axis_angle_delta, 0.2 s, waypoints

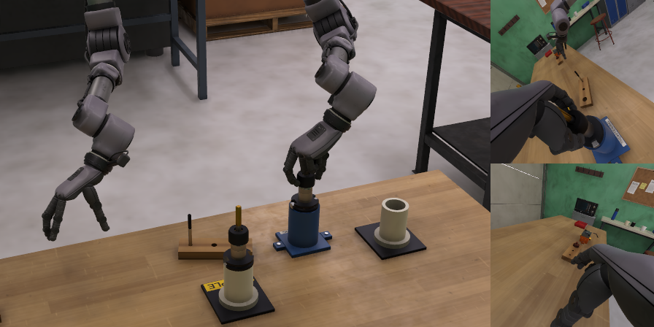R 562 -152 124, 36 10 -93, 49 -86 10, 96, tips 15 -12 123, 26 105 124, 5 106 125, -16 106 122, -40 102 103. L 396 336 182, 0 0 -100, -42 91 1, 41, tips 14 -19 124, 23 -75 125, 5 -75 125, -12 -43 56, -28 -40 51. Camera 2002 294 1112, -87 -5 -49, -6 100 0

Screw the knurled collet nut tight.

right position: 0.0 0.0 0.0; rotation: -0.87 -0.48 -0.06 0.1
left position: 0.0 -0.1 -0.1; rotation: 0.00 -0.01 1.00 28.8; gripper: 4.6; thumb: 0.1 0.3 0.0; index: 0.0 -0.2 0.0; middle: 0.0 -0.2 0.0; ring: 0.0 0.1 0.2; little: 0.0 0.0 0.2
